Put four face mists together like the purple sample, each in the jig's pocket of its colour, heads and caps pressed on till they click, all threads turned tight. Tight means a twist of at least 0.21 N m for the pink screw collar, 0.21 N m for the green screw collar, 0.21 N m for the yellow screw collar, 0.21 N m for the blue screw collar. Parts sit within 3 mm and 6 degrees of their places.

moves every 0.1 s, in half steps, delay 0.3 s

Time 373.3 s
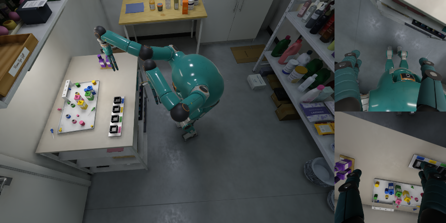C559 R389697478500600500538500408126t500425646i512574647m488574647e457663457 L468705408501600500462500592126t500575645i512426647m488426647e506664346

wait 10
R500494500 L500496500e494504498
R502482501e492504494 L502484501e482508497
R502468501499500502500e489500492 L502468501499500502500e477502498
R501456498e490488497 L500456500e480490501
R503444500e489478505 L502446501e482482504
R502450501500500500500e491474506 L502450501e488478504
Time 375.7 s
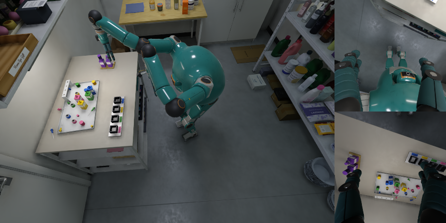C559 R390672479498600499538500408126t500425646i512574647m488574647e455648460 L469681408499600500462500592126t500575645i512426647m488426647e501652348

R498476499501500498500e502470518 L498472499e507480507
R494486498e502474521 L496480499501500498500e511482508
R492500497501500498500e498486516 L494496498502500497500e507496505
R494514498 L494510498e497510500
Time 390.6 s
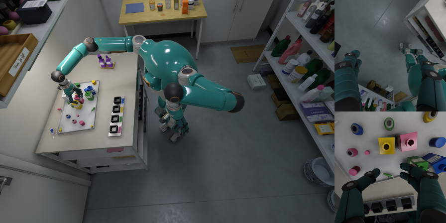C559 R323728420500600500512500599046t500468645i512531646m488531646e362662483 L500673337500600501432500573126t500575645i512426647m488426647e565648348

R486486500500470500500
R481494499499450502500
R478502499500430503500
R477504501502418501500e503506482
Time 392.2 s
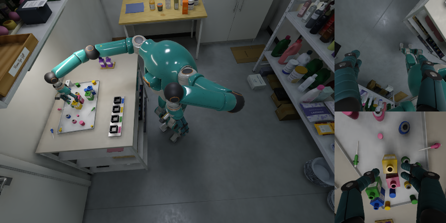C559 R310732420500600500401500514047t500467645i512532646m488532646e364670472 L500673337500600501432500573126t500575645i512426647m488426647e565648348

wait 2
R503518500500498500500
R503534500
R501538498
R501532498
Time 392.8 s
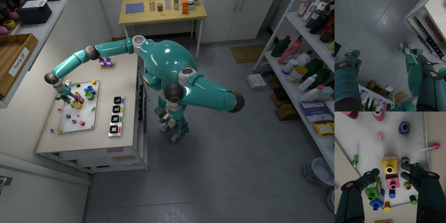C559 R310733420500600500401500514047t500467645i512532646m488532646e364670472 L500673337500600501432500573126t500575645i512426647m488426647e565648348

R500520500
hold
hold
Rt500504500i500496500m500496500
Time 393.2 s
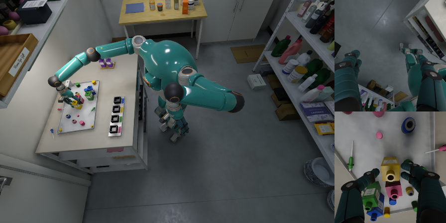C559 R310740420500600500401500513047t500467645i512532646m488532646e363674472 L500673337500600501432500573126t500575645i512426647m488426647e565648348

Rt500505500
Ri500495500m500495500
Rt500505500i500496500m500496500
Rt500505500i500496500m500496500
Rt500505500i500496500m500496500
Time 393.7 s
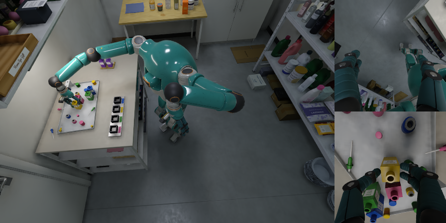C559 R310740420500600500401500513040t500471645i512528646m488528646e363674472 L500673337500600501432500573126t500575645i512426647m488426647e565648348

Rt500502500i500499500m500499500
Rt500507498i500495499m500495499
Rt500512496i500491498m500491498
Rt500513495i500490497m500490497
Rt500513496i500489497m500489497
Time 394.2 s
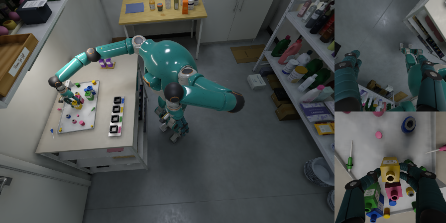C559 R310740420500600500401500513035t500474646i512526647m488526647e363674472 L500673337500600501432500573126t500575645i512426647m488426647e565648348

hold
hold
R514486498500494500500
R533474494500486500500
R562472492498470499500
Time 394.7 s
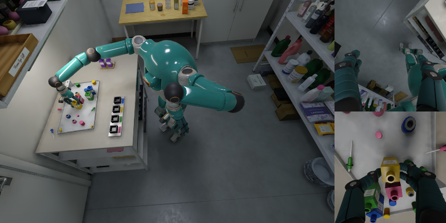C559 R310740420500600500401500513033t500475645i512525646m488525646e363674472 L500673337500600501432500573126t500575645i512426647m488426647e565648348

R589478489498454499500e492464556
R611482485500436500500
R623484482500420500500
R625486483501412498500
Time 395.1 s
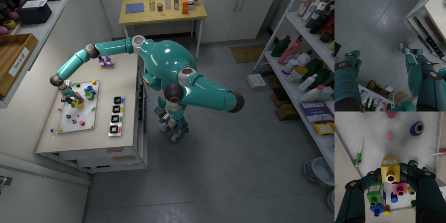C559 R320735419500600500400500497033t500475645i512525646m488525646e361668482 L500673337500600501432500573126t500575645i512426647m488426647e565648348

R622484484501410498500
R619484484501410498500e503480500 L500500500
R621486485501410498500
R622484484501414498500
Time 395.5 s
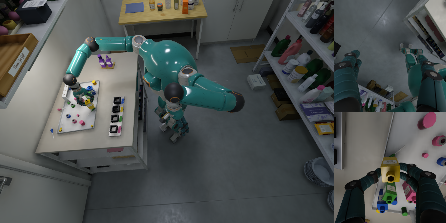C559 R346732416499600500419499441033t500475645i512525646m488525646e361664488 L500673337500600501432500573126t500575645i512426647m488426647e565648348

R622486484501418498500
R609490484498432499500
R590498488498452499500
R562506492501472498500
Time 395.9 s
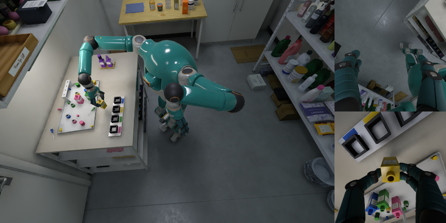C559 R375728412499600500481500402033t500475645i512525646m488525646e362661485 L500673337500600501432500573126t500575645i512426647m488426647e565648348

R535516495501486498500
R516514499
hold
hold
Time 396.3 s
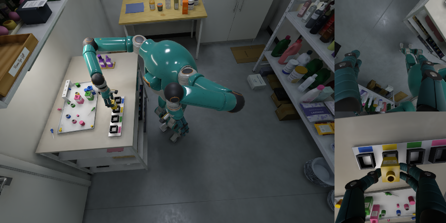C559 R390729410499600500506500400033t500475645i512525646m488525646e363662479 L500673337500600501432500573126t500575645i512426647m488426647e565648348

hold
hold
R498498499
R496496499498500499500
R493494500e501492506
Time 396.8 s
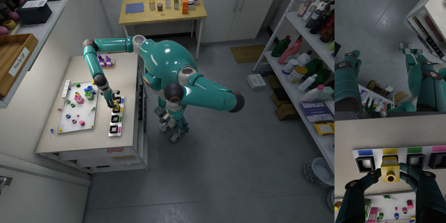C559 R390730410500600499506499400033t500475645i512525646m488525646e363662479 L500673337500600501432500573126t500575645i512426647m488426647e565648348

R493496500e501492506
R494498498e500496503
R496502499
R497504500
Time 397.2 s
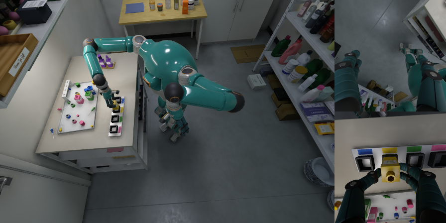C559 R389729410500600499506499400033t500475645i512525646m488525646e363661480 L500673337500600501432500573126t500575645i512426647m488426647e565647348

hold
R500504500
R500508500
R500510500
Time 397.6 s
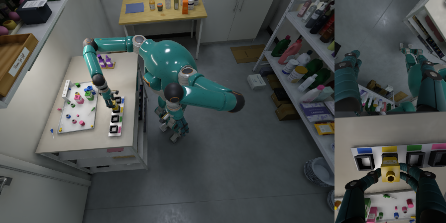C559 R388730410500600499506499400033t500475645i512525646m488525646e363661480 L500673337500600501432500573126t500575645i512426647m488426647e565647348

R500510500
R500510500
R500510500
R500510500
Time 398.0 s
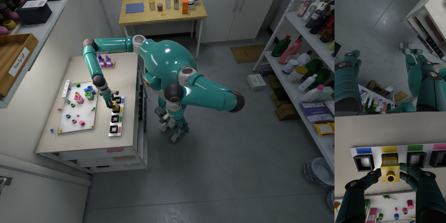C559 R388732410500600499506499400033t500475645i512525646m488525646e363662480 L500673337500600501432500573126t500575645i512426647m488426647e565647348

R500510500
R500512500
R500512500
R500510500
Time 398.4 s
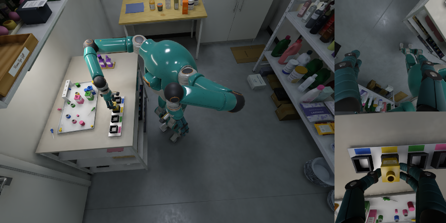C559 R388734410500600499506499400033t500475645i512525646m488525646e363664480 L500673337500600501432500573126t500575645i512426647m488426647e565647348

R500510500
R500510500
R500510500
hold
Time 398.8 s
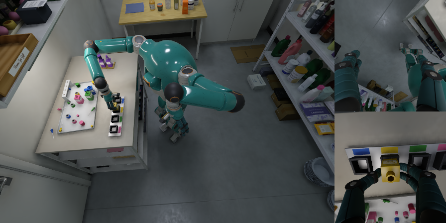C559 R388737410500600499506499400033t500475645i512525646m488525646e362665479 L500673337500600501432500573126t500575645i512426647m488426647e565647348

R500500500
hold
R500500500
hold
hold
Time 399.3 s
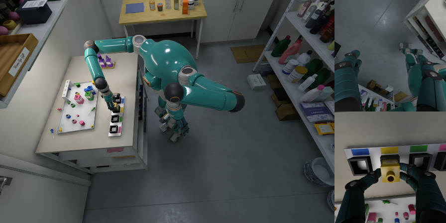C559 R388737410500600499506499400033t500475645i512525646m488525646e362665479 L500673337500600501432500573126t500575645i512426647m488426647e565647348

hold
Rt500508498i500493498m500493498
Rt500502500i500498500m500498500
R500502500t500499500i500501500m500501500
Rt500498500i500502500m500502500
Rt500497500i500503500m500503500
Rt500495500i500505500m500505500
Rt500495500
hold
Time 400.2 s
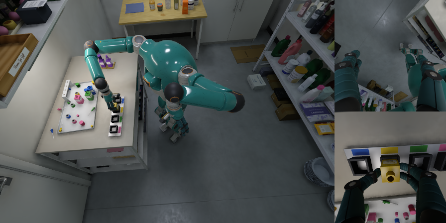C559 R388738410500600499506499400038t500472645i512527647m488527647e362666479 L500673337500600501432500573126t500575645i512426647m488426647e565647348

hold
hold
hold
hold
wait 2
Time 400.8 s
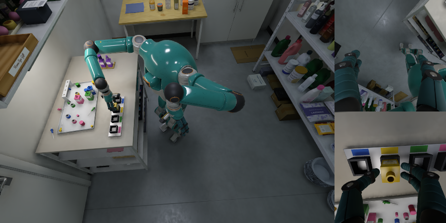C559 R388738410500600499506499400047t500468645i512531647m488531647e362666479 L500673337500600501432500573126t500575645i512426647m488426647e565647348

R496478502t500499500m500501500
R488456504
R463450511
R433458519
R404476528500502500500
R385494534
